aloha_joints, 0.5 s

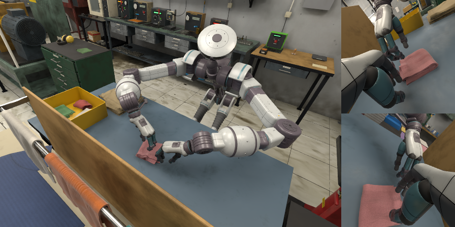R joints 120 34 -75 86 101 -68 -29, 823 -20 92, 0 0 -100, 21 98 0, 49, tips 22 23 153, 30 92 155, 6 92 154. L joints 119 50 -80 94 107 -49 -29, 826 122 65, 8 -19 -98, -42 89 -21, 24, tips 22 -36 153, 30 -80 154, 6 -81 154. Torso joints 267. Base. Camera 1312 462 825, -65 -45 -61, -60 80 5
[2.071, 0.868, -1.403, 1.637, 1.867, -0.856, -0.505, 0.20, 0.022, -0.036, 0.153, 0.030, -0.080, 0.154, 0.006, -0.081, 0.154, 2.091, 0.592, -1.301, 1.497, 1.760, -1.191, -0.507, 0.41, 0.022, 0.023, 0.153, 0.030, 0.092, 0.155, 0.006, 0.092, 0.154, 0.267, 0.000, 0.000, 0.000]

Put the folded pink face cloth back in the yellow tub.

[2.072, 0.868, -1.403, 1.638, 1.865, -0.856, -0.504, 0.20, 0.021, -0.037, 0.153, 0.030, -0.080, 0.154, 0.006, -0.080, 0.154, 2.096, 0.612, -1.309, 1.537, 1.713, -1.157, -0.399, 0.40, 0.022, 0.023, 0.153, 0.030, 0.093, 0.155, 0.006, 0.092, 0.154, 0.267, 0.000, 0.000, 0.000]
